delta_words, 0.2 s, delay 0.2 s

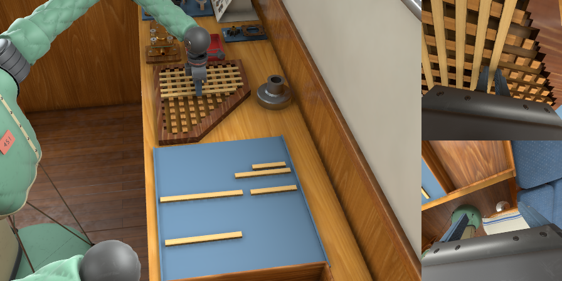R -146 797 329, 0 100 0, 2 0 -100, 110. L -43 993 1270, 0 100 0, 14 0 -99, 15. Base. Camera 1871, 0 70 71, 100 0 0

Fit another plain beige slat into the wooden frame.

R right 0 L right 0 tipaway 0 open 15
